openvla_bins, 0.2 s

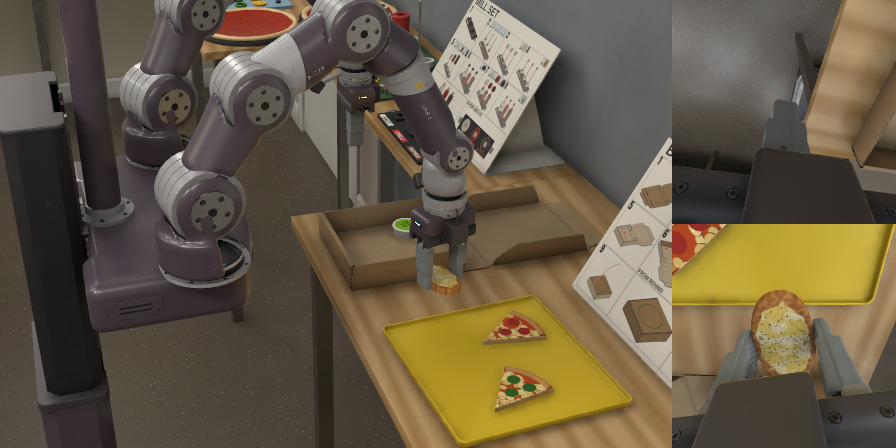R 169 82 1638, 0 88 48, -87 25 -44, 51. L 38 -170 2015, 1 87 49, 29 47 -84, 0. Base. Camera 1896, -1 -87 -49

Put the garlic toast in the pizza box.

127 107 163 129 139 135 137 128 128 128 128 128 128 1 128 128 128
